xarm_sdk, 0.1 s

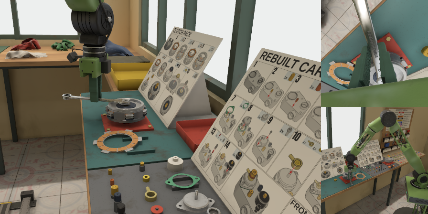R 765 163 869, 1 1 -100, 89 45 1, 17. Base. Camera 185 -480 1154, 77 54 -33, 58 -81 4
arm.set_servo_cartesian([764.6, 163.0, 869.2, 179.5, -0.2, 116.6])
arm.set_gripper_position(135)
base.move(0.0, 0.0, 0.0)

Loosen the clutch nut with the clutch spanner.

arm.set_servo_cartesian([740.9, 142.3, 870.2, 180.1, 0.0, 135.6])
arm.set_gripper_position(0)
base.move(0.0, 0.2, 0.0)
